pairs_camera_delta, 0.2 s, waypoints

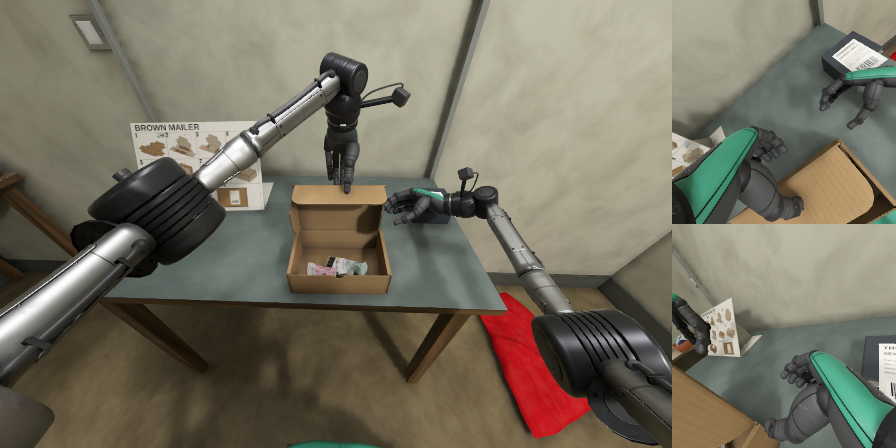R 162 -31 637, -85 49 18, -21 -64 74, 59, tips 15 10 125, 21 83 125, 4 84 125, -12 84 121, -28 87 109. L 26 -92 529, -3 95 31, -4 31 -95, 65, tips 15 -7 124, 22 -87 125, 4 -88 126, -12 -88 122, -27 -88 110. Base. Camera 1299, -1 -75 -66

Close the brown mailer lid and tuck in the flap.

R: position x=-38 y=+15 z=+22 rotation rx=+0.0 ry=-0.4 rz=-1.9 grip=+1 index index_x=+0 index_y=+0 index_z=+0 ring ring_x=+0 ring_y=+1 ring_z=+0 | L: position x=+0 y=+1 z=+3 rotation rx=+0.4 ry=-0.1 rz=+0.0 grip=-14 thumb thumb_x=+1 thumb_y=-6 thumb_z=+1 index index_x=+0 index_y=+0 index_z=+0 middle middle_x=+0 middle_y=+0 middle_z=+0 ring ring_x=+0 ring_y=+0 ring_z=+0 little little_x=+0 little_y=-2 little_z=+0 | base forward=+0 left=+0 turn_left=+0.0
